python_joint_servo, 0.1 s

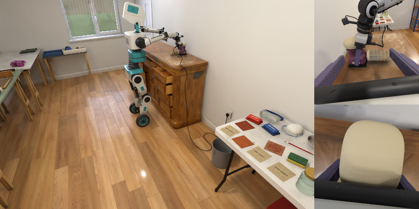R joints 100 -5 -117 38 -75 66 42, 686 -23 977, 35 0 -94, 1 -100 0, 98. L joints 103 48 -115 69 -1 61 -93, 593 150 1125, 16 -94 -31, -99 -17 -1, 128. Torso joints 386. Base. Camera -571 -2288 1669, 30 80 -52, 93 -37 -4
right.servo_j([1.739, -0.090, -2.044, 0.659, -1.315, 1.143, 0.725])
right.gripper.move(0.098)
left.servo_j([1.805, 0.842, -2.010, 1.198, -0.017, 1.069, -1.618])
left.gripper.move(0.128)
torso.move(0.386)
base.move(0.000, 0.000, 0.000)

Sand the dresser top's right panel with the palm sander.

right.servo_j([1.691, -0.109, -2.048, 0.605, -1.311, 1.132, 0.692])
right.gripper.move(0.088)
left.servo_j([1.798, 0.828, -2.009, 1.174, -0.013, 1.079, -1.618])
torso.move(0.385)
